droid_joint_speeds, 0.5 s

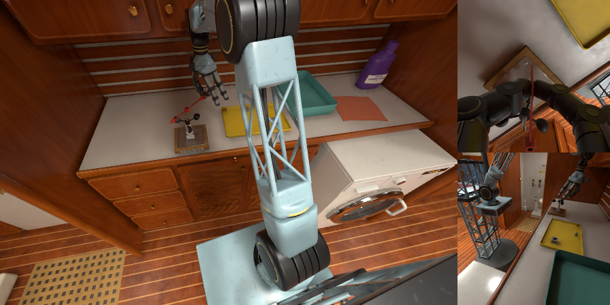R joints -5 30 -3 79 4 76 144, 771 45 1113, -9 4 -100, -80 -60 5, 0, tips 0 -12 175, 30 105 172, 0 6 176, -30 99 175. Torso joints 446. Base. Camera 13 179 1593, 60 -20 -77, -32 -95 0

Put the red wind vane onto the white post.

[0.00, 0.06, 0.01, -0.02, 0.03, -0.01, 0.00, 1.00, 0.000, 0.000, 0.000, 0.000, 0.000, 0.000, 0.000, 0.000, 0.000, 0.000, 0.000, 0.000, 0.000, 0.000, 0.000, 0.000]
